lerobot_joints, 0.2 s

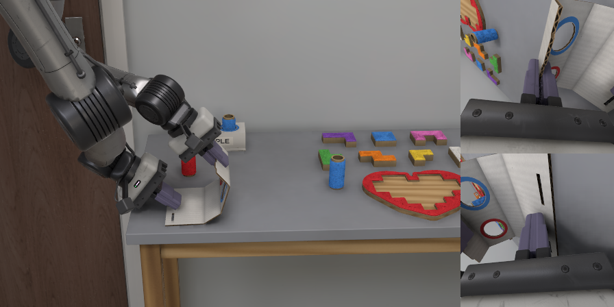R joints 26 -4 -124 67 -24 -79 32, 243 88 17, 78 14 -61, -60 -11 -79, 0. L joints -20 0 -25 102 -36 -52 136, 337 106 103, 64 11 -76, -75 -14 -65, 2. Torso joints 583. Base. Camera 545 -1085 685, -14 89 -42, 99 15 -1
{"right_j1.pos": 26.4, "right_j2.pos": -3.8, "right_j3.pos": -124.1, "right_j4.pos": 67.1, "right_j5.pos": -23.8, "right_j6.pos": -78.9, "right_j7.pos": 32.3, "right_grip.pos": 0, "left_j1.pos": -20.3, "left_j2.pos": 0.3, "left_j3.pos": -24.9, "left_j4.pos": 102.5, "left_j5.pos": -36.2, "left_j6.pos": -52.1, "left_j7.pos": 136.0, "left_grip.pos": 2, "t1.pos": 582.9, "forward.pos": 0.0, "left.pos": 0.0, "turn_left.pos": 0.0}

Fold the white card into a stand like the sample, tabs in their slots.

{"right_j1.pos": 25.5, "right_j2.pos": -4.4, "right_j3.pos": -124.2, "right_j4.pos": 64.5, "right_j5.pos": -24.1, "right_j6.pos": -77.4, "right_j7.pos": 33.0, "right_grip.pos": 0, "left_j1.pos": -20.7, "left_j2.pos": 0.1, "left_j3.pos": -24.8, "left_j4.pos": 102.2, "left_j5.pos": -38.1, "left_j6.pos": -50.9, "left_j7.pos": 137.0, "left_grip.pos": 26, "t1.pos": 582.6, "forward.pos": 0.1, "left.pos": 0.0, "turn_left.pos": 0.0}
